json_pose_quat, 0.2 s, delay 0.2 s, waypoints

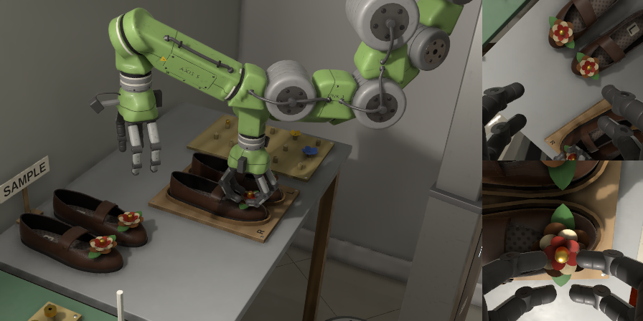R 314 239 57, 0 0 -100, -99 -17 0, 25, tips 18 -21 130, 18 20 131, -18 14 130, -18 -14 130. L 429 479 240, 0 0 -100, 85 -52 0, 77, tips 18 47 147, 18 -47 147, -18 -47 147, -18 47 147. Base. Camera -336 1298 883, 46 -73 -50, -82 -56 6
{"right": {"position": [0.314, 0.239, 0.057], "rotation": [0.000, -0.765, 0.644, 0.000], "gripper": 0.025, "thumb": [0.018, -0.021, 0.130], "index": [0.018, 0.020, 0.131], "middle": [-0.018, 0.014, 0.130], "ring": [-0.018, -0.014, 0.130]}, "left": {"position": [0.429, 0.479, 0.240], "rotation": [0.002, -0.872, -0.490, 0.000], "gripper": 0.077, "thumb": [0.018, 0.047, 0.147], "index": [0.018, -0.047, 0.147], "middle": [-0.018, -0.047, 0.147], "ring": [-0.018, 0.047, 0.147]}, "base": [0.000, 0.000, 0.000]}

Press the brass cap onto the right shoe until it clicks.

{"right": {"position": [0.314, 0.238, 0.069], "rotation": [-0.001, -0.766, 0.643, -0.001], "gripper": 0.019, "thumb": [0.018, -0.019, 0.130], "index": [0.018, 0.017, 0.130], "middle": [-0.018, 0.016, 0.130], "ring": [-0.018, -0.016, 0.130]}, "left": {"rotation": [0.001, -0.873, -0.489, 0.001], "gripper": 0.078, "index": [0.018, -0.048, 0.147], "ring": [-0.018, 0.046, 0.147]}}
